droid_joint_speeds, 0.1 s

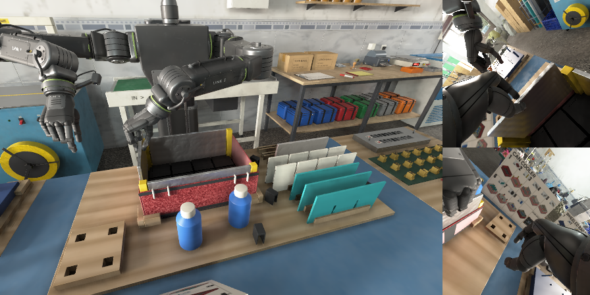R joints 112 75 -112 123 65 -63 55, 494 -296 207, 0 0 -100, 100 -1 0, 21, tips 12 16 104, 13 63 105, 5 37 62, -8 34 55, -18 33 50. L joints 88 8 -93 79 108 -47 -36, 494 -154 172, 7 -11 -99, 12 99 -10, 0, tips 15 -30 104, 14 -45 106, 5 -38 53, -9 -36 48, -18 -34 44. Torso joints 730. Base. Camera 1034 -86 482, -82 25 -52, 28 96 1

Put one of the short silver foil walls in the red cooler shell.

[0.00, 0.00, 0.00, 0.00, 0.00, 0.00, 0.00, 0.74, 0.000, 0.000, 0.000, 0.000, 0.000, 0.000, 0.000, 0.000, 0.000, 0.000, 0.000, 0.000, 0.000, 0.000, 0.000, -0.13, -0.04, -0.04, -0.04, -0.09, 0.08, -0.03, 1.00, 0.000, 0.000, 0.000, 0.000, 0.000, 0.000, 0.000, 0.000, 0.000, 0.000, 0.000, 0.000, 0.000, 0.000, 0.000, 0.000, 0.000, 0.000, 0.00]
